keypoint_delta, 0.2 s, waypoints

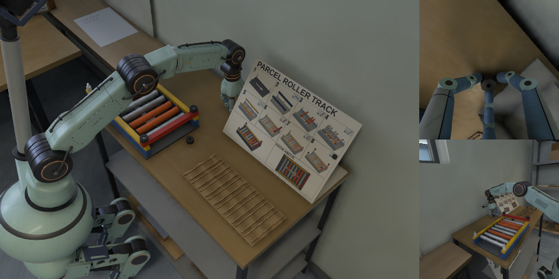R 95 1090 1123, 9 99 -9, 75 -12 -65, 32, tips 0 -23 146, 21 12 147, -21 12 146. Base. Camera 1108, 0 75 66, 100 0 0

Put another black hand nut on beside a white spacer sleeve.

R500501500507499494494501505t500503500i496498500m504498500
